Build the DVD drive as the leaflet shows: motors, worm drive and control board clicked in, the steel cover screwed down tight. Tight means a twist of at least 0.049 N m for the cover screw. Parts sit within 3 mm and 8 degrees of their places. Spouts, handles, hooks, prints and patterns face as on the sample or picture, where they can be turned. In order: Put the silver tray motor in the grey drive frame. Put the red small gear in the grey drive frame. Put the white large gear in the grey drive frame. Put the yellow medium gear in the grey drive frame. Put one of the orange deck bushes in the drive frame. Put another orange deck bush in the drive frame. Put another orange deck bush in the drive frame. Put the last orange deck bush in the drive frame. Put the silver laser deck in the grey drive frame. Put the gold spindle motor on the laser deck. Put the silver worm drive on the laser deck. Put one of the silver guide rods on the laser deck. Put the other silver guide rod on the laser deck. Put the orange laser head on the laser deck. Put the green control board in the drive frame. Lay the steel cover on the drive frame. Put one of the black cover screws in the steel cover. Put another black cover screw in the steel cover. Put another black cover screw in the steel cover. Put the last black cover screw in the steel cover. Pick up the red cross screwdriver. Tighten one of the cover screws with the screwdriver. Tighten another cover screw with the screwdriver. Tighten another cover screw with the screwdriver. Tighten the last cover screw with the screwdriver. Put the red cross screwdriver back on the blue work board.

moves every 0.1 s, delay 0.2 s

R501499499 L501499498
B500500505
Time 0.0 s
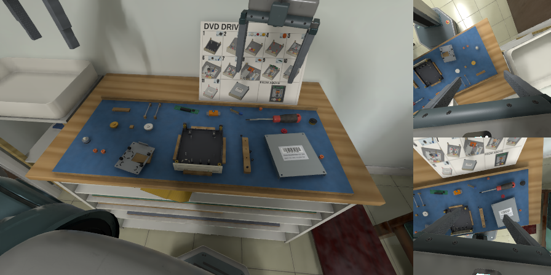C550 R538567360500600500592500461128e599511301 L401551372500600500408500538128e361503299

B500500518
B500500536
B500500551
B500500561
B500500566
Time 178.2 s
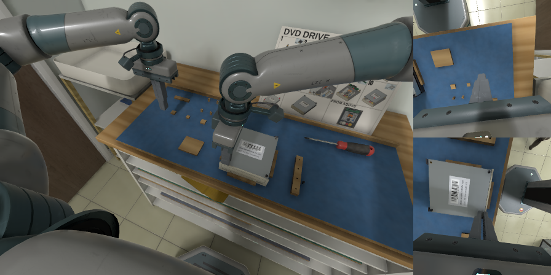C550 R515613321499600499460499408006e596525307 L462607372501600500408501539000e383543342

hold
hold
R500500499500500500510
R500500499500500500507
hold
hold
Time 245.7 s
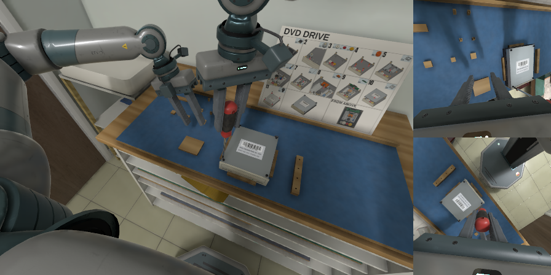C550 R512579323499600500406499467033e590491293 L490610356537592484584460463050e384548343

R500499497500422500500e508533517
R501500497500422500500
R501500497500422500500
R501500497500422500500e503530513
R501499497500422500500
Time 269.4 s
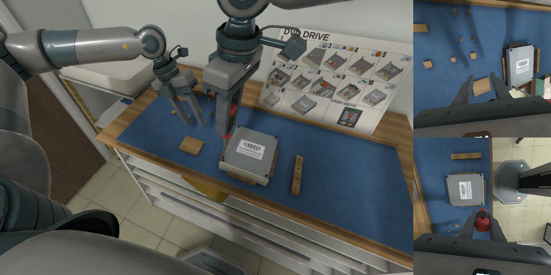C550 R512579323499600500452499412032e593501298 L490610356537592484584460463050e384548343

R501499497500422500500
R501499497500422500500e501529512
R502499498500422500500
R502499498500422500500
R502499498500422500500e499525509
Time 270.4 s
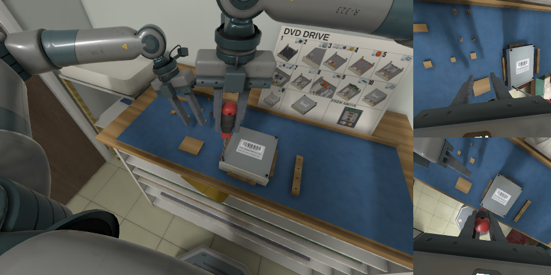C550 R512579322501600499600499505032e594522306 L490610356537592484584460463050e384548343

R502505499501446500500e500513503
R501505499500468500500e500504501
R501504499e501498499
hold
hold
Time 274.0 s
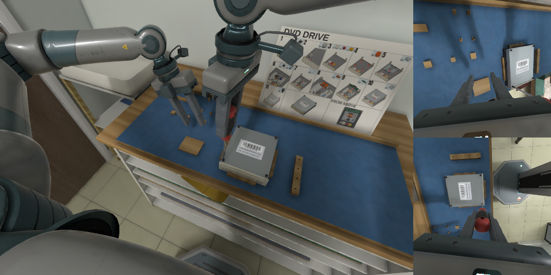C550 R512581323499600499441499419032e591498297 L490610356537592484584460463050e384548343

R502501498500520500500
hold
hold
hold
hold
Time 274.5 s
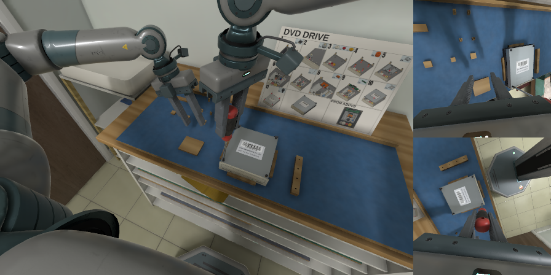C550 R512582323499600501421499438032e592495295 L490610356537592484584460463050e384549343

hold
R501501498500496500500
R501500498500493500500
R501496498500493500500
R501492498
R501488498
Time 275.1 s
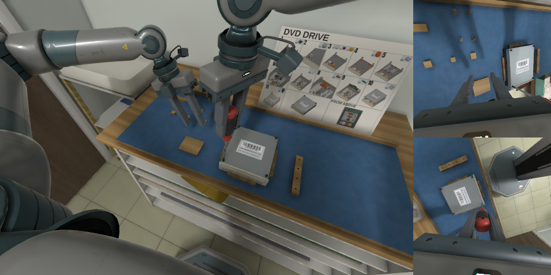C550 R512581323498600501422499437032e592495295 L490610356537592484584460463050e385549343

R501485498500497499500
R503488497500491499500
R507492496500481499500e506505500
R512496494500467500500e515513501
R516497492500454500500e521519502
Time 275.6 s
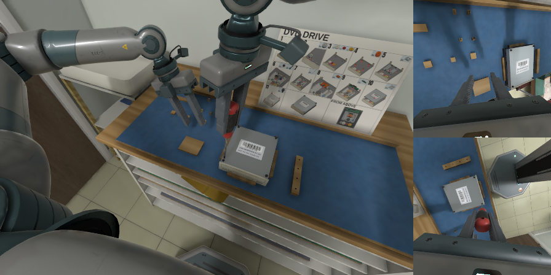C550 R513578322499600500426500432032e592494294 L490610356537592484584460463050e384548343

R519497490500445500500e525524503
R520497489499441500500e525526504
R521497489499439500500e523527504
R521497489499438500500e523527503
R521497489500438500500e524526501
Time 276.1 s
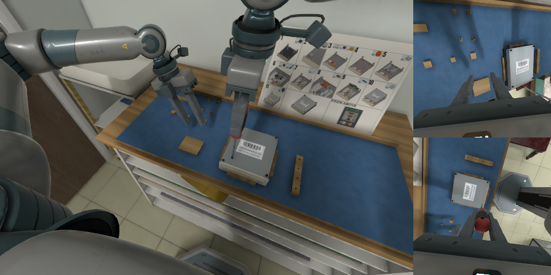C550 R518576320499600500476500403032e600500295 L490610356537592484584460463050e384548343

R521497489500438500500e521526501
R521498489500439500500e520525500
R521498489500439500500e519525500
R521497490500439500500e520525499
R521497489500438500500e518525499
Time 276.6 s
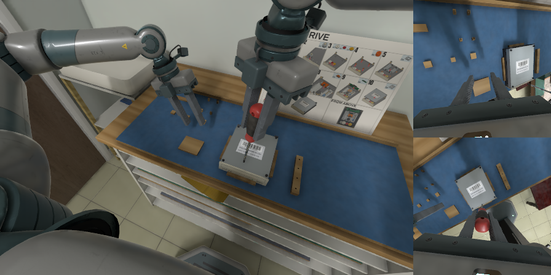C550 R526575316499600499557500418032e609510295 L490610356537592484584460463050e384548343

R521497489500438500500e517526499
R521497489500438499500e515524499
R521498490500438499500e516516495
R521498490500439500500e517507490
R519498490500442500500e517507490
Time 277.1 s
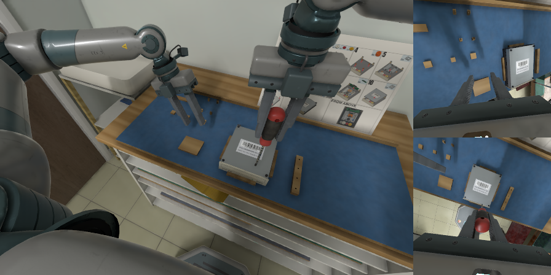C550 R534575312500600499599500487032e616520294 L490610356537592484584460463050e384548343

R518499491500449500500e515511492
R513504493500462500500
R508509495500476499500
R504508497
R502505498500494500500
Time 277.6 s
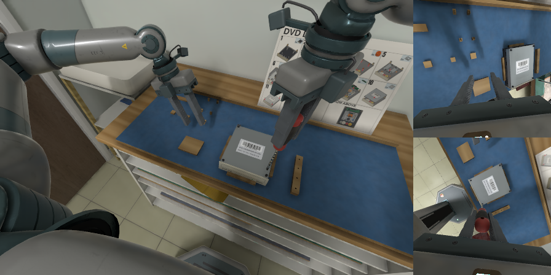C550 R541575309501600500582500557032e622523291 L490610356537592484584460463050e384548343

R501501498500498500500
hold
hold
R500503499
R499507500
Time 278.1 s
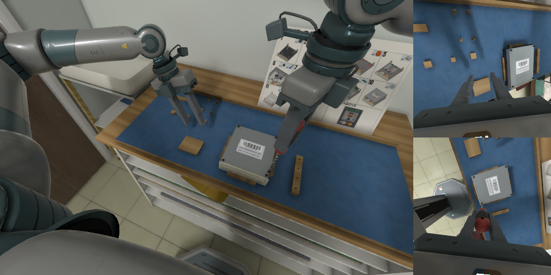C550 R542577309501600499575500566032e623526291 L490610356537592484584460463050e384548343

R499511500
R499511499500503501500
R500508498501523501500
R500504498501545500500e503489495
R499502498501563500500e503481492
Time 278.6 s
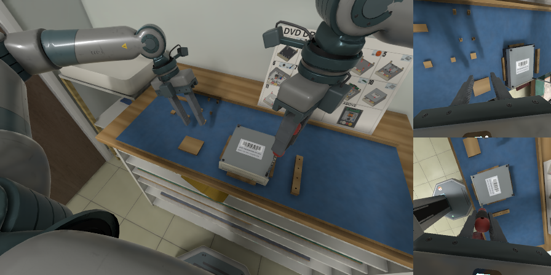C550 R542580309501600499576500564032e622528292 L490610356537592484584460463050e384548343

R498501499500571500500
R498501499500575500500
R498501500501576500500e500477491
R498501500501577500500
R499501500501577500500e500474489
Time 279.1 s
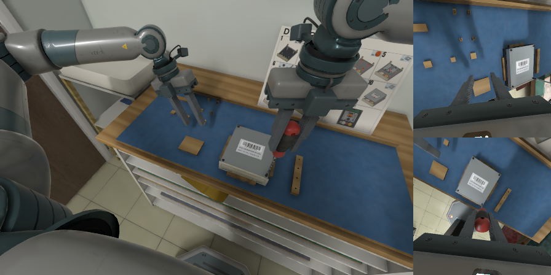C550 R541580309501600499599499486032e623522290 L490610356537592484584460463050e384548343

R499501501501577501500
R499501501501576501500e499474488
R500501501501576500500
R500501501501576500500
R500501501501577500500e495474488
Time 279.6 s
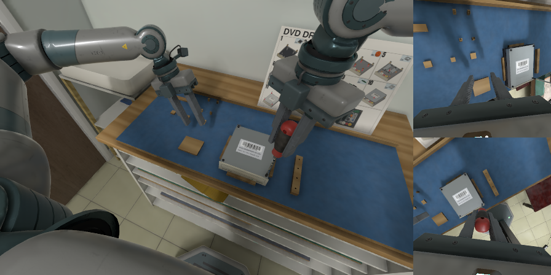C550 R541581310500600499539499408032e622511286 L490610356537592484584460463050e384548343

R501501501501577500500
R501501501501577500500
R501501501501577500500e491471486
R502501500501576500500
R502501500501576500500
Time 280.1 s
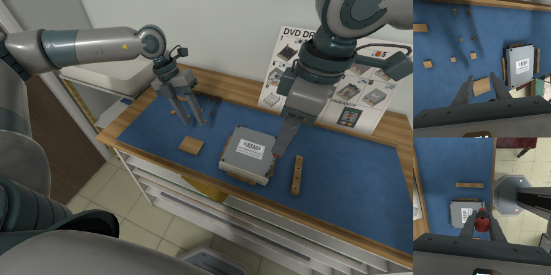C550 R541581310500600499441499420032e620501281 L490610356537592484584460463050e384548343

R502501500501576500500e486469486
R502501499501576500500
R502501499501577500500
R502501499501577500500e478467484
R502501498501577500500
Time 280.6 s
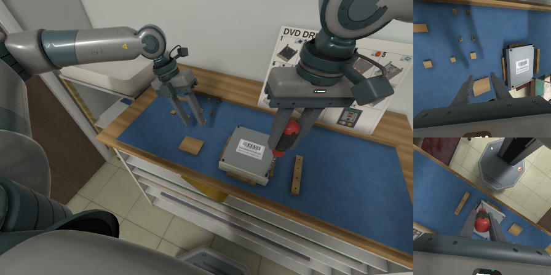C550 R542581311500600500400500499032e615489276 L490610356537592484584460463050e384548343

R502501498501573500500
R501501498501553500500
R501501499501531500500
hold
hold
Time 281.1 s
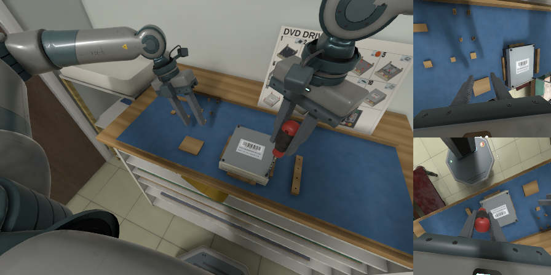C550 R542581310501600500447500585032e607476269 L490610356537592484584460463050e384549344

hold
hold
R500498499501497500500
R500496500501491500500
R500494500501471500500
R499494500501450501500
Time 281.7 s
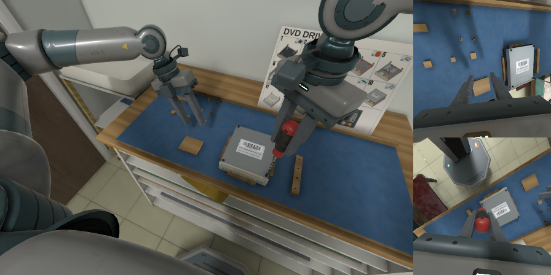C550 R542581310501600500453500588032e605475268 L490610356537592484584460463050e384548344

R499495500500434501500e524530515
R499498499500426500500e523534518
R499499500500424500500
R498499499500422500500
R499499498500422500500e517535518
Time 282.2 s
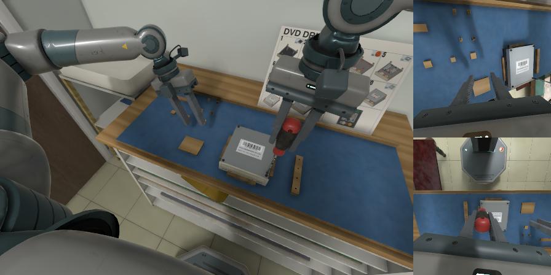C550 R542579311500600501410500544032e612482272 L490610356537592484584460463050e384548343

R499499498500422500500
R499499497500422500500
R499500497500423500500e511532515
R499500497500423500500
R500500497500422500500
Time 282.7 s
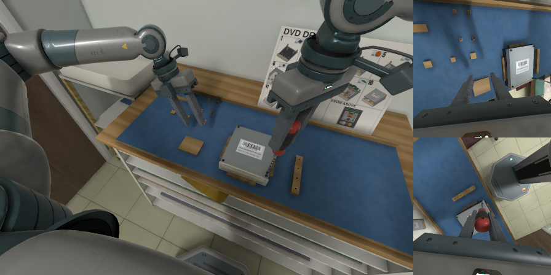C550 R541579310500600500418500443032e618496279 L490610356537592484584460463050e384548343

R500499497500422500500e507531514
R501499497500422500500
R501499496499422500500e505528512
R502499496500422500500e504528511
R502499497500422500500e502529512
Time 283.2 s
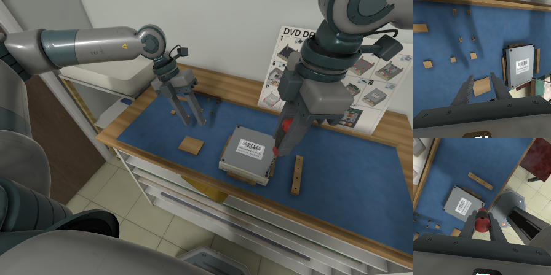C550 R541579310499600500509500400032e622507284 L490610356537592484584460463050e384548343

R502499498500422500500
R502500498500422500500e500529512
R502500498500422500500
R502500498500422500500
R502500499500422500500e499527510
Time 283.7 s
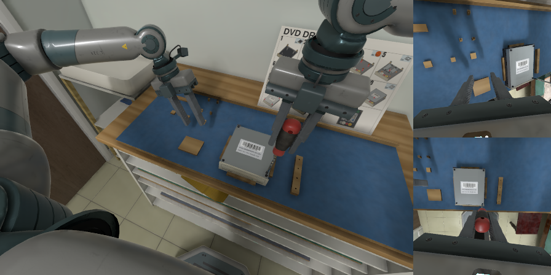C550 R541579309500600499591500459032e623519288 L490610356537592484584460463050e384548343

R502501500500422500500
R502503500501426500500
R502505499501446500500e499518505
R501505499501472500500e501501499
R501505498500509499500e502483494
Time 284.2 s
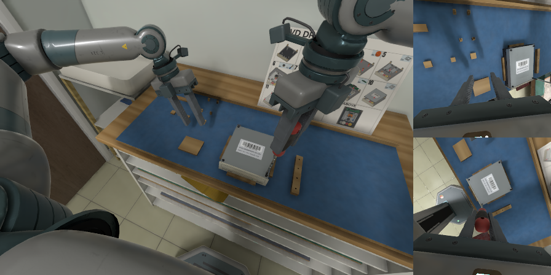C550 R542580309500600499581500559032e623529292 L490610356537592484584460463050e384548343

R500505498500540499500e502477492
R500505498500563499500e502475491
R500505498500574500500e500476491
R499505498500578500500e500476491
R499505499499579500500e499476491
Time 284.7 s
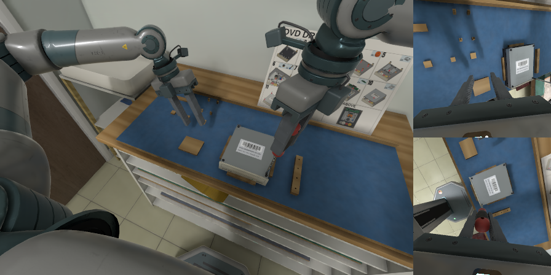C550 R542580309500600500585500552032e623525291 L490610356537592484584460463050e384549344

R499505499499577501500e499483493
R499505499500575501500e501488494
R499505499500574501500e500488494
R499505500500576501500e498483493
R499505500500578501500e497479491
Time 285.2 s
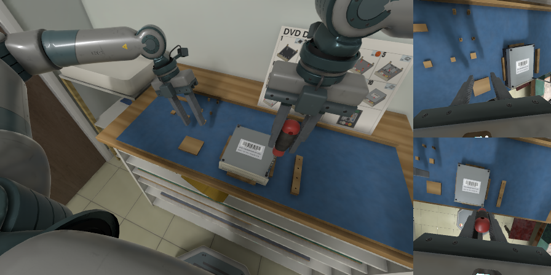C550 R541580309501600500593499463032e623515287 L490610356537592484584460463050e384549344

R499505500500579501500e496477490
R500505500500580501500e495476489
R501505501500580501500e495476489
R501505501500580501500e493474489
R502503501501580500500e491472488
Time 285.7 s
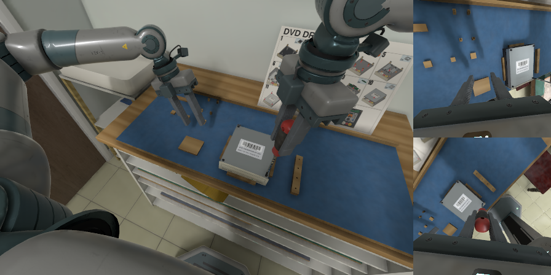C550 R541580310500600500507500400032e621506284 L490610356537592484584460463050e384548344

R502503501501580500500
R502503500501580500500e488470486
R502503500501580500500
R502503499501580500500
R502503499501580500500e482468484
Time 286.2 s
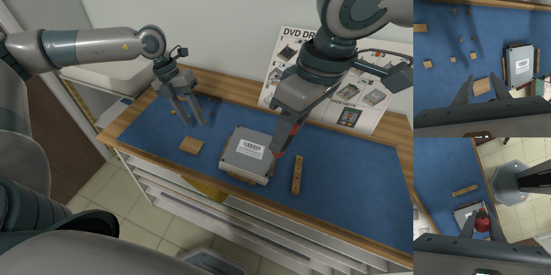C550 R541581311500600500416500446032e618495279 L490610356537592484584460463050e384549344

R502503499501580501500
R502503498501581501500e477466483
R502503498501580501500
R502503498501566501500
R501502499501543501500
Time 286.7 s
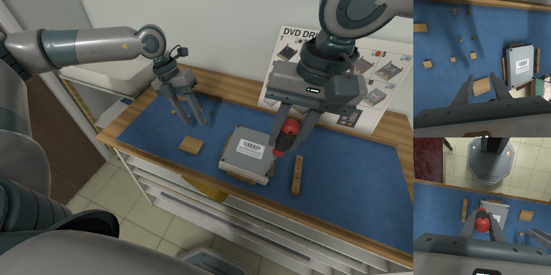C550 R542580311501600500408500538032e611481272 L490610356537592484584460463050e384548344

R501502499
hold
hold
hold
R501502500501500500500
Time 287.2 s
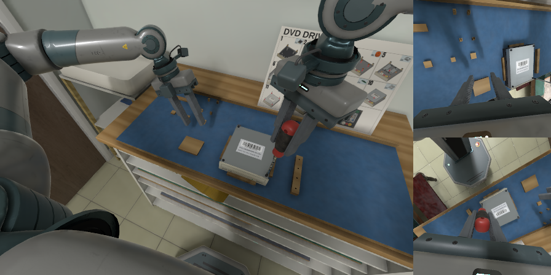C550 R542581310501600500452500588032e605474268 L490610356537592484584460463050e384549344

R501499500500498500500
R500496500500491500500
R500494500501472500500
R499494500501451501500e518520509
R499495499500435501500
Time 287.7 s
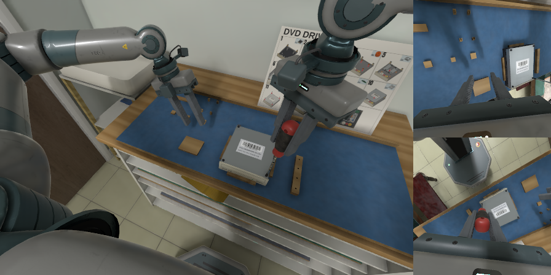C550 R542581310501600500451500587032e605475268 L490610356537592484584460463050e384548343

R499498499500427500500
R499499500500424500500
R499499499500423500500e520535518
R499499498500422500500
R499499498500422501500
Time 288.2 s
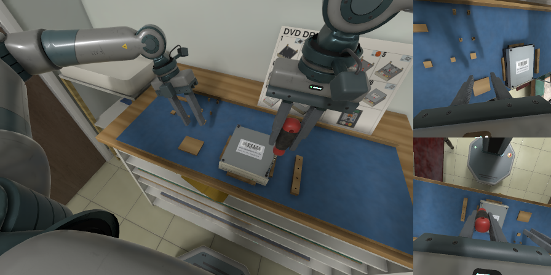C550 R542579311500600501403500524032e613485273 L490610356537592484584460463050e384548343

R499500497500422500500e514534516
R499500498500422500500
R499499497500422500500e509531515
R499499497500422500500
R500499496500422500500e508531514
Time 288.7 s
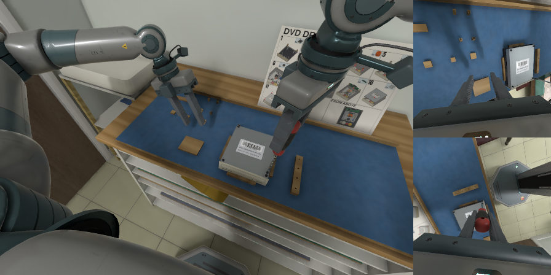C550 R541579310500600500431500427032e619497279 L490610356537592484584460463050e384548343

R501500497500422500500e506530513
R502500497500422500500
R502500497500423500500
R502499497500423500500e503529512
R502499497500422500500
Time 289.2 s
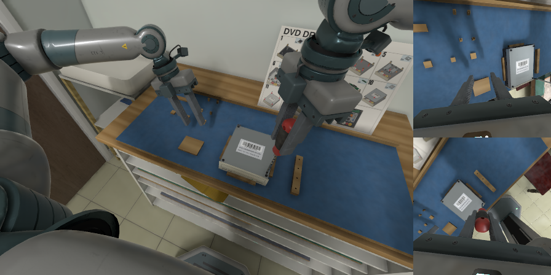C550 R541579310499600500530500405032e622509285 L490610356537592484584460463050e384548343

R502499497500422500500
R502499498500422500500e500527511
R502499499500422500500
R502500499500422500500
R502502499500422500500e498528510
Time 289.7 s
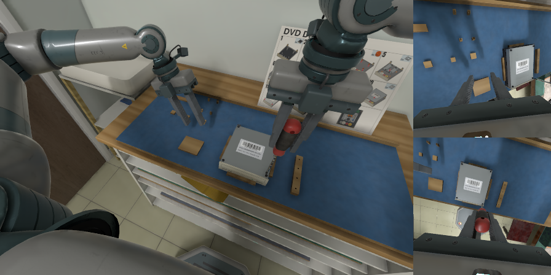C550 R541579309500600499598500479032e623521289 L490610356537592484584460463050e384548343

R502504500501426500500
R502505500501446499500
R501505499501472500500
R500504498500510499500
R500504498500542500500e501489496
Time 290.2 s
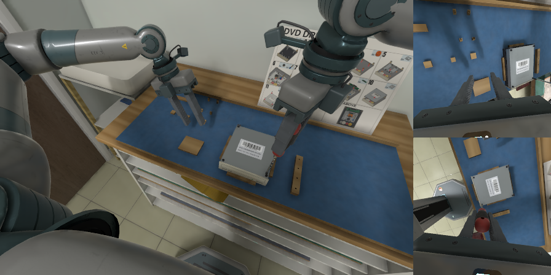C550 R542580309500600500575500566032e623531293 L490610356537592484584460463050e384548343

R500504498500564500500e502481493
R499504498500575500500e503479492
R499504498500579500500e501478492
R498504498499580500500e501478492
R498504499500580501500e500477491
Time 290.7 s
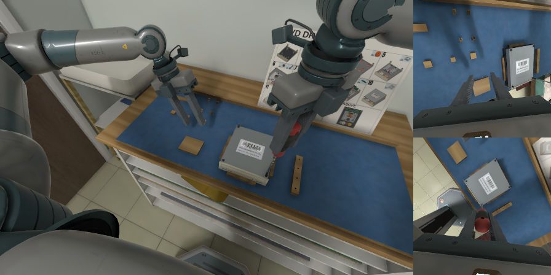C550 R542580309501600500595499533032e623526292 L490610356537592484584460463050e384549344

R498504499500580501500e501477490
R499504500500580501500e500478490
R499504500500580501500e501477489
R499504501500581501500e499476489
R499504501501581501500e498476489
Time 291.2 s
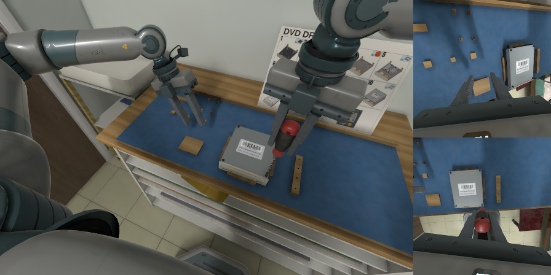C550 R541580309501600499574499433032e622516288 L490610356537592484584460463050e384548344

R500504501501581501500e498476488
R501504501501580501500e497476488
R501504501501580501500e496475487
R502504500501580501500e494473487
R502504500501580501500e492472486
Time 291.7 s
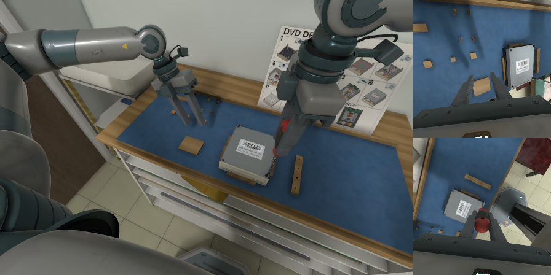C550 R541580310500600499477500403032e621505284 L490610356537592484584460463050e384548344

R502504500501581501500e490472487
R502504500501581501500e488471486
R502504499501581501500e486471486
R502504499501580501500e484470486
R502504499501580501500e482469485
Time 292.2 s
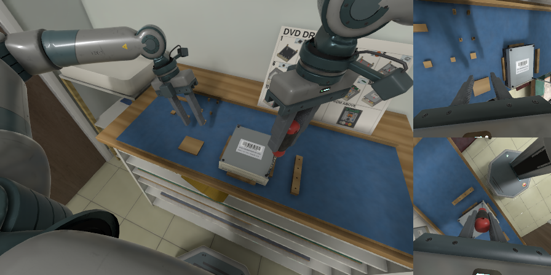C550 R541580311500600500404500473032e617493278 L490610356537592484584460463050e384549344

R502504498501580501500e479469485
R502504498501577501500e478470485
R501504498501557501500
R501504499501534501500
hold
